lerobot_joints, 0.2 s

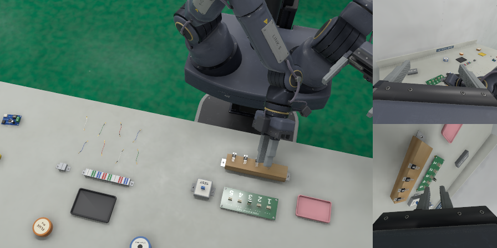R joints -59 42 -4 119 -93 49 5, 421 64 98, 79 -2 -62, 51 59 63, 21. L joints -19 -46 -23 139 41 28 97, 324 205 319, 82 -55 -16, -56 -83 -4, 110. Torso joints 492. Camera 876 -5 1102, -45 -14 -88, -24 97 -3
{"right_j1.pos": -58.6, "right_j2.pos": 42.0, "right_j3.pos": -3.6, "right_j4.pos": 118.9, "right_j5.pos": -92.8, "right_j6.pos": 49.4, "right_j7.pos": 5.2, "right_grip.pos": 19, "left_j1.pos": -19.1, "left_j2.pos": -46.0, "left_j3.pos": -23.3, "left_j4.pos": 139.3, "left_j5.pos": 40.9, "left_j6.pos": 28.2, "left_j7.pos": 97.0, "left_grip.pos": 100, "t1.pos": 492.1}

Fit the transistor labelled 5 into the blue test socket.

{"right_j1.pos": -63.7, "right_j2.pos": 45.3, "right_j3.pos": -4.2, "right_j4.pos": 120.9, "right_j5.pos": -96.5, "right_j6.pos": 54.9, "right_j7.pos": -5.5, "right_grip.pos": 19, "left_j1.pos": -19.1, "left_j2.pos": -46.0, "left_j3.pos": -23.3, "left_j4.pos": 139.3, "left_j5.pos": 40.9, "left_j6.pos": 28.2, "left_j7.pos": 97.0, "left_grip.pos": 100, "t1.pos": 492.1}
